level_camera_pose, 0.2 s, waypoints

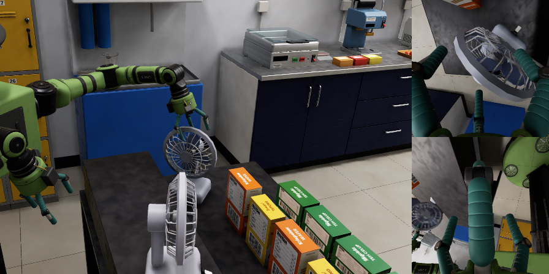R -357 659 886, 27 93 26, -62 37 -69, 100. L -5 674 1394, 37 92 -12, -72 20 -67, 102. Camera 1716, 2 44 90, 100 -5 0
R411665471527593526438537431100 L499668598537592488428520433102

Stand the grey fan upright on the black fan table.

L496662599
